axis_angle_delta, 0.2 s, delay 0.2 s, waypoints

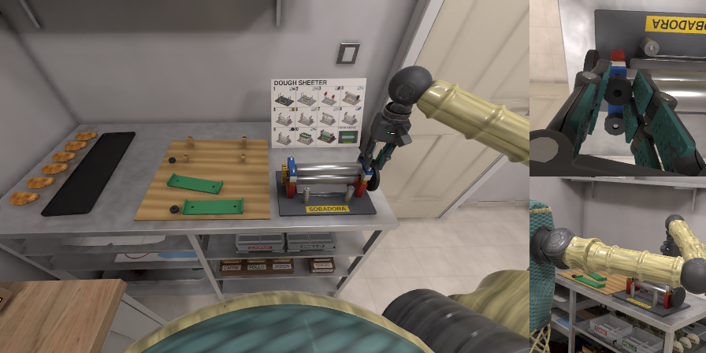R 498 -517 1050, 0 0 -100, 53 85 0, 25. Base. Head -19 45. Camera 127 -27 1492, 66 -23 -71, -32 -95 0

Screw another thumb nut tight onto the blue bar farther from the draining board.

position: 0.0 0.0 -0.8; rotation: -0.07 0.11 -0.99 0.8; gripper: 1.7
base: 0.0 0.0 0.0
head: 0.5 -0.1
